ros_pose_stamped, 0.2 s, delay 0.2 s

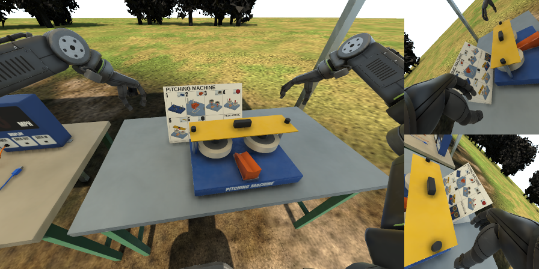R 590 -446 285, -1 0 -100, 76 64 0, 71, tips 12 -2 105, 18 81 106, 4 81 105, -11 81 102, -23 81 89. L 582 157 308, 0 0 -100, -65 76 0, 30, tips 13 -18 105, 20 -61 106, 5 -61 105, -8 -34 55, -18 -33 50. Base. Camera 139 -12 539, 74 -10 -66, -13 -99 0
right_pose: {position: {x: 0.5900, y: -0.4458, z: 0.2855}, orientation: {x: -0.422, y: -0.907, z: 0.000, w: 0.005}}
right_gripper: {position: 0.0707}
right_thumb: {thumb_x: 0.0124, thumb_y: -0.0024, thumb_z: 0.1046}
right_index: {index_x: 0.0177, index_y: 0.0808, index_z: 0.1056}
right_middle: {middle_x: 0.0037, middle_y: 0.0810, middle_z: 0.1051}
right_ring: {ring_x: -0.0106, ring_y: 0.0808, ring_z: 0.1023}
right_little: {little_x: -0.0233, little_y: 0.0812, little_z: 0.0890}
left_pose: {position: {x: 0.5815, y: 0.1575, z: 0.3083}, orientation: {x: 0.344, y: -0.939, z: -0.001, w: 0.002}}
left_gripper: {position: 0.0303}
left_thumb: {thumb_x: 0.0126, thumb_y: -0.0181, thumb_z: 0.1047}
left_index: {index_x: 0.0196, index_y: -0.0611, index_z: 0.1059}
left_middle: {middle_x: 0.0052, middle_y: -0.0609, middle_z: 0.1053}
left_ring: {ring_x: -0.0084, ring_y: -0.0338, ring_z: 0.0551}
left_little: {little_x: -0.0178, little_y: -0.0326, little_z: 0.0498}
base: {forward: 0.0000, left: 0.0000, turn_left: 0.000}

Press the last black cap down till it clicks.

right_pose: {position: {x: 0.5956, y: -0.4463, z: 0.2914}, orientation: {x: -0.422, y: -0.906, z: 0.002, w: 0.002}}
right_gripper: {position: 0.0706}
right_thumb: {thumb_x: 0.0125, thumb_y: -0.0023, thumb_z: 0.1047}
right_index: {index_x: 0.0178, index_y: 0.0807, index_z: 0.1055}
right_middle: {middle_x: 0.0037, middle_y: 0.0813, middle_z: 0.1054}
right_ring: {ring_x: -0.0105, ring_y: 0.0805, ring_z: 0.1020}
right_little: {little_x: -0.0233, little_y: 0.0814, little_z: 0.0890}
left_pose: {position: {x: 0.5804, y: 0.1576, z: 0.3085}, orientation: {x: 0.344, y: -0.939, z: -0.001, w: 0.001}}
left_gripper: {position: 0.0304}
left_thumb: {thumb_x: 0.0126, thumb_y: -0.0174, thumb_z: 0.1049}
left_index: {index_x: 0.0205, index_y: -0.0615, index_z: 0.1057}
left_middle: {middle_x: 0.0052, middle_y: -0.0608, middle_z: 0.1062}
left_ring: {ring_x: -0.0084, ring_y: -0.0338, ring_z: 0.0553}
left_little: {little_x: -0.0175, little_y: -0.0326, little_z: 0.0494}
base: {forward: 0.0001, left: -0.0001, turn_left: 0.000}
